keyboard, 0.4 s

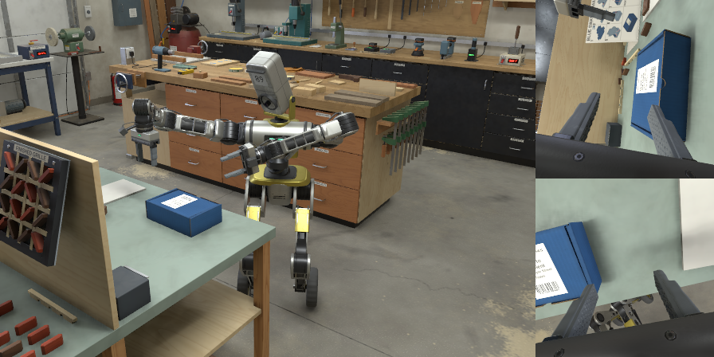R -456 662 1814, 0 100 0, -78 0 62, 70. L -154 676 1782, -90 21 -39, 19 98 8, 60. Base. Camera 1650, 0 37 93, 100 -1 0

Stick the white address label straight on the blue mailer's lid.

esc
